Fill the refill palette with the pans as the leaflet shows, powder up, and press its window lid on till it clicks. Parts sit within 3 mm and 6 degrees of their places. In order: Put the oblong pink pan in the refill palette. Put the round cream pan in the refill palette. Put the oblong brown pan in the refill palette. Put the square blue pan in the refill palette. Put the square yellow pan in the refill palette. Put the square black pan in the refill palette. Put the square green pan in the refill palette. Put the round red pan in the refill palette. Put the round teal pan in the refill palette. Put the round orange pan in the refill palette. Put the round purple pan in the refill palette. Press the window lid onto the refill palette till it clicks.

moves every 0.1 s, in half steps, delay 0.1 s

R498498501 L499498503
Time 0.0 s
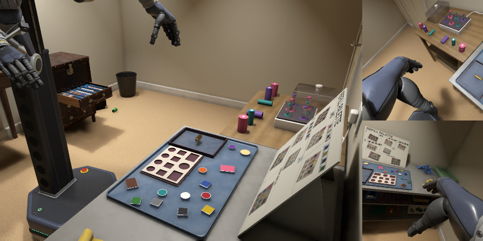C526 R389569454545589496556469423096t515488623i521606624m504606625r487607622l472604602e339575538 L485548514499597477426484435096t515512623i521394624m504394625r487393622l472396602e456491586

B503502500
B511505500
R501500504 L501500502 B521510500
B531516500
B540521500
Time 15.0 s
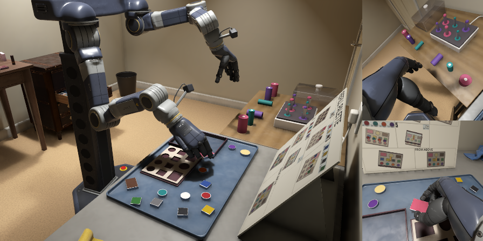C526 R519618439543586526555498416016t515524624i515567626m506543570r490541563l479539556e427612489 L546585521499597477426484435096t515512623i521394624m504394625r487393622l472396602e516529592

R475500513500466500500t502504499r500500499
R475502513500466500500
R475502513500466500500
R478504511500468500500e491494480
R482506510500472500500
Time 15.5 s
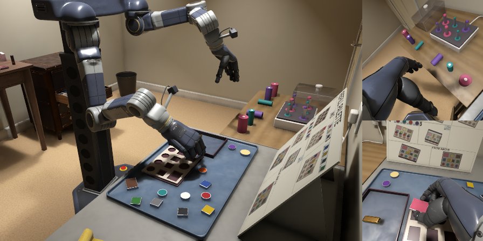C526 R512619442533586539578498438016t516524624i515567626m506543570r490541562l479539556e425612486 L546585521499597477426484435096t515512623i521394624m504394625r487393622l472396602e516529592

R486508509500480500500t499504499
R490510508500486500500
R494508506500492500500
hold
hold
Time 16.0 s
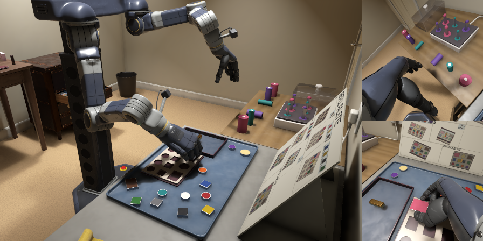C526 R509622444526586543587498450016t515524624i515567626m506543570r490541562l479539556e423611484 L546585521499597477426484435096t515512623i521394624m504394625r487393622l472396602e516529592

hold
R499502498
R499504496
R499504496
Rt500503500i500497499
Rt500501500i500499500
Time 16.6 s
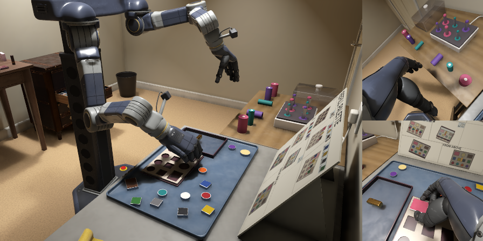C526 R509623443526586543587498450016t515524624i515567626m506543570r490541562l479539556e423611484 L546585521499597477426484435096t515512623i521394624m504394625r487393622l472396602e516529592

R499498503t500499500i500501500
Rt500498500i500503500
Rt500497500i500503500
hold
Rt500501500i500503500m500500502r500500502l500500502
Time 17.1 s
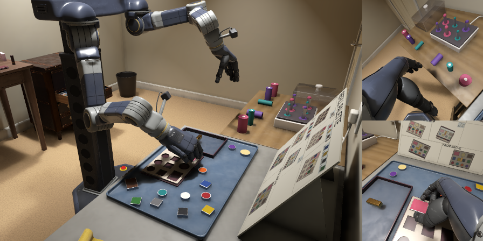C526 R509623443526586543587498450021t515521624i515570626m506543570r490541562l479539556e423611484 L546585521499597477426484435096t515512623i521394624m504394625r487393622l472396602e516529592

Rt500501500i500502500
Rm500500502
Rm500500502r500500502l500500502
Ri500499500m500500502
Rm500500502
Rr500500501
R501496504500502500500
R513484506500508500500
R527472510500516500500t500497500i500503500
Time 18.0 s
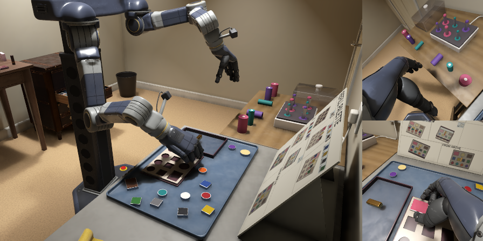C526 R510623443527586543586499449021t515522624i515572626m506543574r490541566l479539559e423611484 L546585521499597477426484435096t515512623i521394624m504394625r487393622l472396602e516529592

R542472513500526500500
R554480518500532500500t500497500
R561488520499536498500
R561492518499536498500m500500501
R559496518500536500500
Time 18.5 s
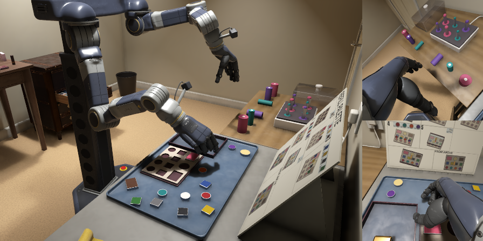C526 R524618446538586534569498427025t515519624i515575626m506543574r490541566l479539559e428611486 L546585521499597477426484435096t515512623i521394624m504394625r487393622l472396602e516529592

R559496518500536500500
R561498520499536498500
R561502520500538500500
R559504518500538500500
R557506519498536501500
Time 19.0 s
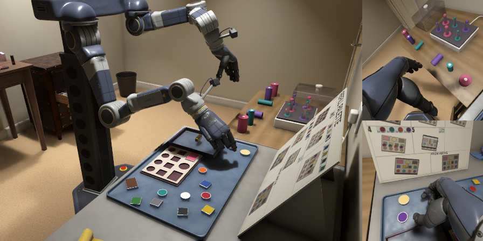C526 R541618450547586520540499408025t515519624i515575626m506543575r490541566l479539559e437609488 L546585521499597477426484435096t515512623i521394624m504394625r487393622l472396602e516529592

R550508517498530501500
R542508513499524498500
R528510510499518498500
R517512507500512500500
R508506504500506500500
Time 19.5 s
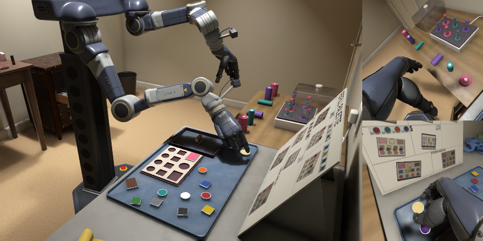C526 R553621453550586508518498402025t515519624i515575626m506543575r490541566l479539559e448604491 L546585521499597477426484435096t515512623i521394624m504394625r487393622l472396602e516529592

hold
hold
hold
R498514501
R499526498t500501500i500498499
R500522500
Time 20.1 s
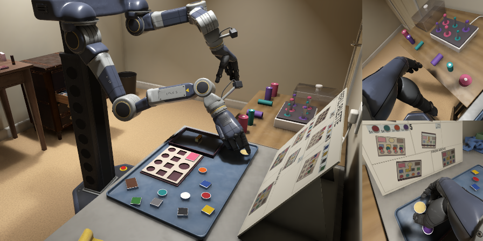C526 R554623453551586507516498401025t515519624i515575626m506543575r490541566l479539559e449603491 L546585521499597477426484435096t515512623i521394624m504394625r487393622l472396602e516529592

R498510501i500499500
Rt500501500
hold
Rt500504500i500496500
Rt500505500i500494500
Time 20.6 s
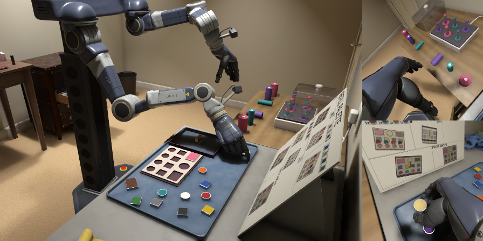C526 R554626453551586507516498401024t515520624i515574626m506543575r490541566l479539559e449604492 L546585521499597477426484435096t515512623i521394624m504394625r487393622l472396602e516529592

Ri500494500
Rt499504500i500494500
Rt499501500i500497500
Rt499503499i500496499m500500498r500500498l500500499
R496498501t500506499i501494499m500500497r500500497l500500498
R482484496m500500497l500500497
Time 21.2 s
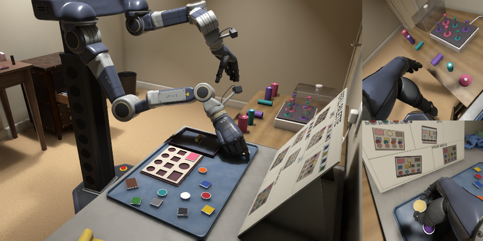C526 R554626453550586507516498401018t516523624i515568626m506543574r491541565l479539559e449604492 L546585521499597477426484435096t515512623i521394624m504394625r487393622l472396602e516529592

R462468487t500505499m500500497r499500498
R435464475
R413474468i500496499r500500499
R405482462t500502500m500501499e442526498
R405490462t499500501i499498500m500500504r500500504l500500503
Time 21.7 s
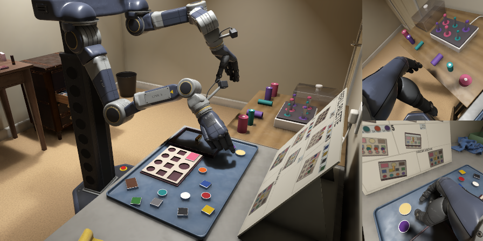C526 R538619447551586507516498401010t516528623i516563625m506543570r490541562l478539556e441609492 L546585521499597477426484435096t515512623i521394624m504394625r487393622l472396602e516529592

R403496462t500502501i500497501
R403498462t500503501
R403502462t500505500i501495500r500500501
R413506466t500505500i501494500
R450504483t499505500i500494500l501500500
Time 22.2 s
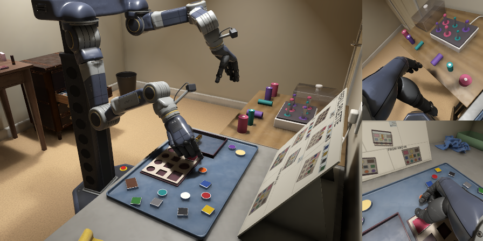C526 R512619436551586507516498401004t515532625i516559626m506543574r490540566l478539559e425615495 L546585521499597477426484435096t515512623i521394624m504394625r487393622l472396602e516529592

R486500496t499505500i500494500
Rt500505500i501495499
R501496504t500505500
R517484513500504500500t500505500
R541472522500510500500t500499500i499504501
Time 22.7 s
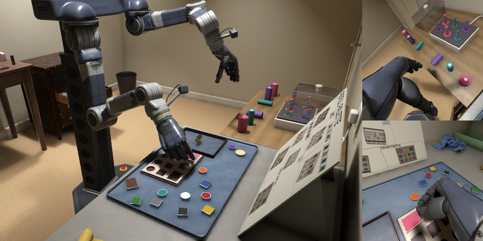C526 R509619434550586507516499401000t515538625i517552625m506543574r490540566l479539559e422616497 L546585521499597477426484435096t515512623i521394624m504394625r487393622l472396602e516529592

R568476532500518500500t500489500i498514500
R587488541500522500500t500480500i498520500
R595498546498522501500t500481500i499520500
R595506546498524501500i499513500
R593512547500524500500
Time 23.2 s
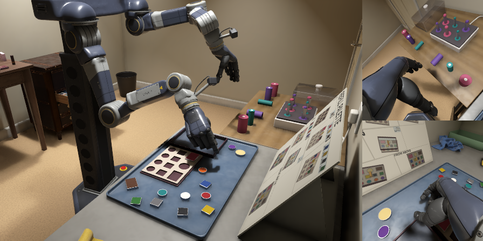C526 R530616444551586497498498400022t515521625i515572626m506543574r490540566l479539559e436611493 L546585521499597477426484435096t515512623i521394624m504394625r487393622l472396602e516529592

R588516544500522500500
R569520536500518500500
R546522525499512498500
R523514511499506498500
R506504504
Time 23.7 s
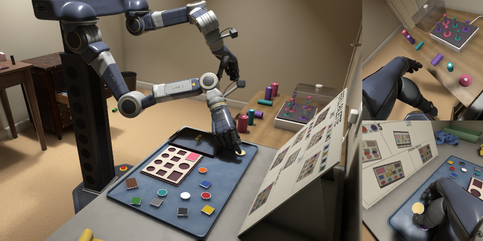C526 R550622453549586489481498402026t515518625i515576626m506543574r490540566l479539559e453602495 L546585521499597477426484435096t515512623i521394624m504394625r487393622l472396602e516529592

hold
hold
R498512501
R500524500t500502500i500498500
R500522500
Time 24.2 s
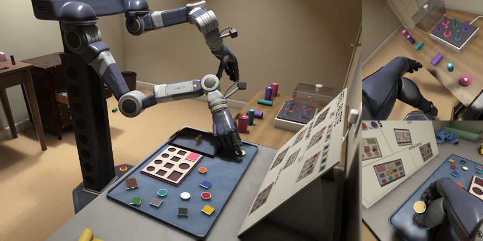C526 R550624453549586489481498402026t515518625i515576626m506543574r490540566l479539559e454601495 L546585521499597477426484435096t515512623i521394624m504394625r487393622l472396602e516529592

R498510501
hold
R496502501
Rt499505500i500495500
Rt499506500i500494500
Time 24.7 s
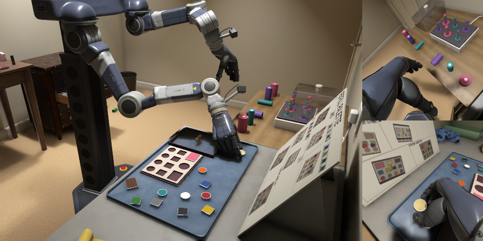C526 R550626453550586489481498402024t516520625i515574626m507543574r490540566l479539559e453602496 L546585521499597477426484435096t515512623i521394624m504394625r487393622l472396602e516529592

R498500501501500502500i500493500
Rt499506500i500493500
Rt499504499i500496499
Rt500505499i501495499m500500498r500500498l500500498
R496498499t499505498m500500497r500500497
R483484493500498500500l500500497
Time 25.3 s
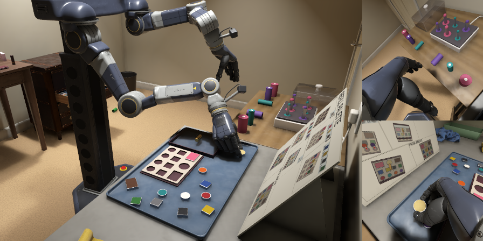C526 R550626453549586489481499402018t516523625i515568626m507543574r490540566l479539559e454602495 L546585521499597477426484435096t515512623i521394624m504394625r487393622l472396602e516529592

R466470486499494498500m500500497r500500497
R441466475499488498500
R421472465500482500500
R411480460500480500500e429534490
R409488461500482500500t501504500
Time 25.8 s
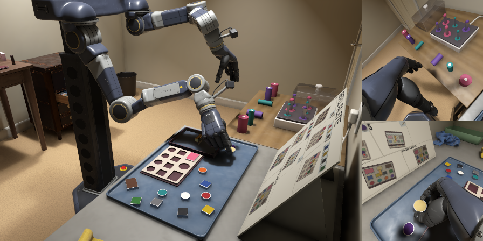C526 R538620448550586494490499401017t515523624i515569626m507543570r490540562l479539556e444608494 L546585521499597477426484435096t515512623i521394624m504394625r487393622l472396602e516529592

R409494461500482500500
R408498459500480500500
R409504461500480500500
R412508464500482500500
R429514471500486500500
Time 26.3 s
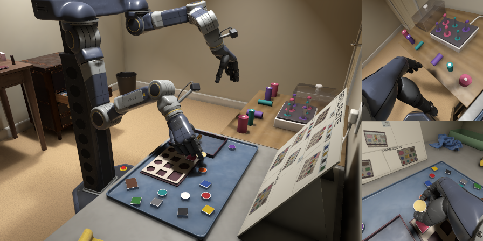C526 R513619436551586503508499400018t515523625i515568626m507543569r490540562l479539556e425615496 L546585521499597477426484435096t515512623i521394624m504394625r487393622l472396602e516529592

R451516480500490500500
R476510491t502505499i500496499
R493502498
R498500501
hold
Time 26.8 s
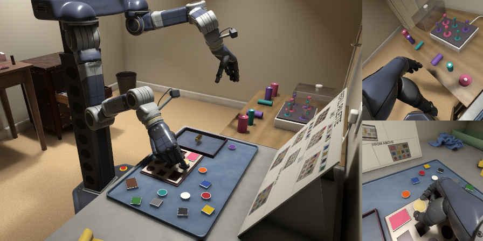C526 R502622431550586507516499401017t516523625i515569626m507543569r490540562l479539556e419617499 L546585521499597477426484435096t515512623i521394624m504394625r487393622l472396602e516529592

hold
R500502500
R500504500
R500504500
Rt500503499i501497499
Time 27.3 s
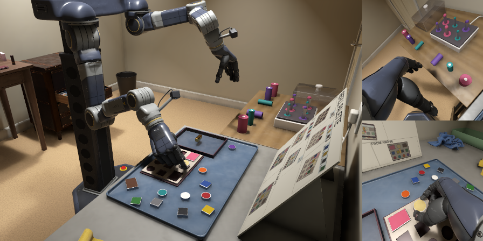C526 R502623431550586507516499401017t517524625i515569626m507543569r490540562l479539556e419617499 L546585521499597477426484435096t515512623i521394624m504394625r487393622l472396602e516529592

Rt500501500i500499500
Rt500499500i500501500
Rt500498500i500502500
Rt500497500i500503500
Rt500497500i500503500
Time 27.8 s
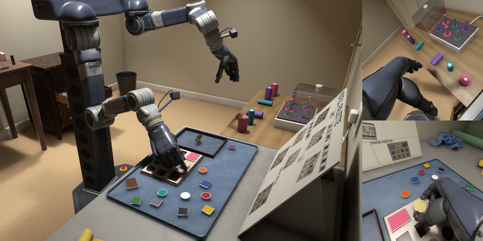C526 R502623431550586507516499401019t516522625i515570626m507543569r490540562l479539556e419617499 L546585521499597477426484435096t515512623i521394624m504394625r487393622l472396602e516529592

Rt500499500i500503500m500500502r500500501l500500501
Rt499500500i500501500m500500503r500500502l500500502
Rm500500504
Rr500500502l500500502
Rr500500502
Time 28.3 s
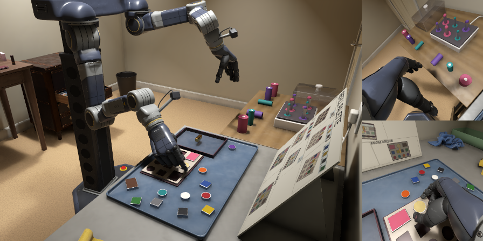C526 R502623431550586507516499401023t516520625i515573626m507543573r490540564l478539558e419617499 L546585521499597477426484435096t515512623i521394624m504394625r487393622l472396602e516529592

Rr500500502
Rl501500501
R496496499
R483484493498498501500
R465470484498496501500t499497500i500503500m500500501
R443470473501492502500t499494500i500506500
R422478463501490502500
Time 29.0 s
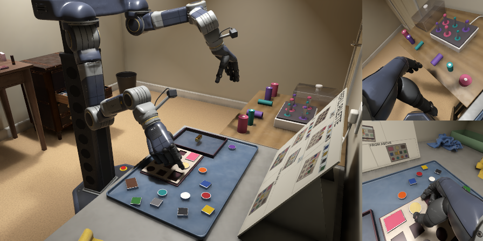C526 R498620429550586507517498401023t515520625i515574626m507543574r490540566l479539559e419617499 L546585521499597477426484435096t515512623i521394624m504394625r487393622l472396602e516529592

R415488459499488503500
R415496459499488503500
R417504458500490500500
R419510459500490500500
R432516468499492503500
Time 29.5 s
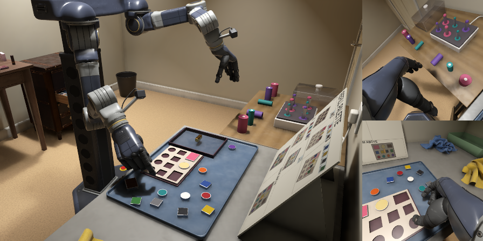C526 R476618417548587512527499404031t515515625i515579626m507543574r490540566l479539559e416617496 L546585521499597477426484435096t515512623i521394624m504394625r487393622l472396602e516529592

R451518478499494503500
R473512490
hold
hold
hold
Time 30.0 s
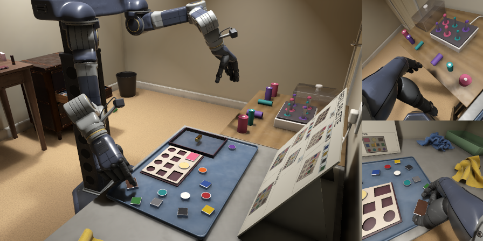C526 R465621412546588514532498405031t515515625i515579626m507543574r490540566l479539559e415616494 L546585521499597477426484435096t515512623i521394624m504394625r487393622l472396602e516529592

hold
R500512500
R501524497i500499500
R500522500
R499510503
R499502503
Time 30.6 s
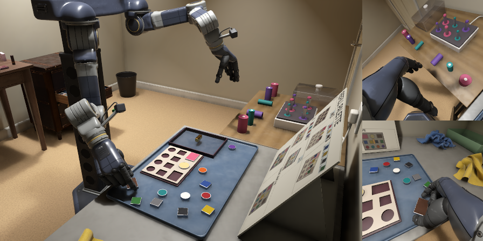C526 R465625411546588514532499405031t515514625i515579626m507543574r490540566l479539559e415617495 L546585520499597477426484435096t515512623i521394624m504394625r487393622l472396602e516529592

Rt500501500
Rt500505500i500495500
Ri500494500
Rt500505500i500493500
Rt500505500i500493500
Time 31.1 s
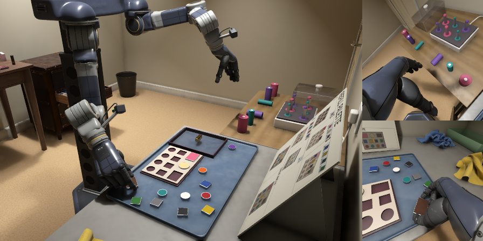C526 R465626411546588514532499405026t515517625i515574626m507543574r490540566l479539559e415617496 L546585521499597477426484435096t515512623i521394624m504394625r487393622l472396602e516529592

Rt500503499i500496499m500500499
Rt500504499i500496499m500500498r500500498l500500498
R501498502m500500497r500500497
R508484504500506500500m500500497l500500497
R517470507500514500500m500500497r500501498
R529468511500522500500
R539474515500530500500
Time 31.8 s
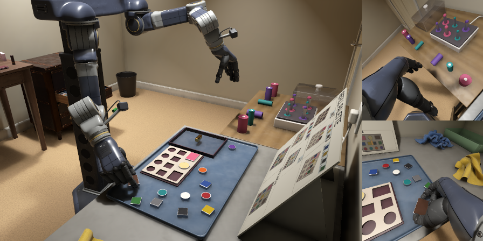C526 R467623412546588512527499404026t515517624i515573626m507543571r490540563l479539557e415617496 L546585520499597477426484435096t515512623i521394624m504394625r487393622l472396602e516529592

R543482515500534500500
R543486515498536501500
R543490515497536499500
R543494515499534498500
R545498515500534500500
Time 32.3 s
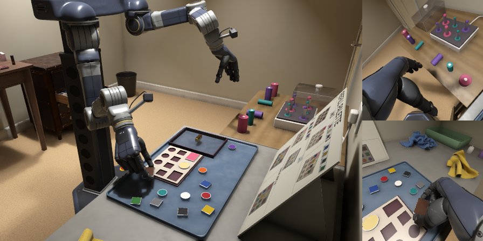C526 R479619415548588496495498400026t515517624i515573626m507543570r490541562l479539556e418617498 L546585521499597477426484435096t515512623i521394624m504394625r487393622l472396602e516529592

R545500515500534500500e522494484
R543502515500534500500
R540504514500534500500
R538504513500530500500
R531506511500524500500
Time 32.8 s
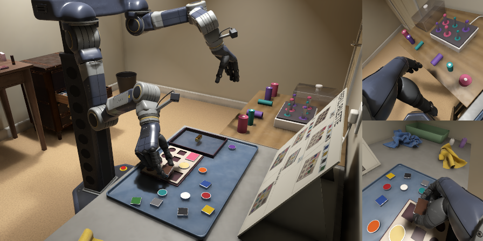C526 R491619418544588481464498407026t515517624i515573626m507543570r490541562l479539556e425615495 L546585521499597477426484435096t515512623i521394624m504394625r487393622l472396602e516529592

R520510508500516500500
R513512506500510500500
R506506504
R501500502500502500500
hold
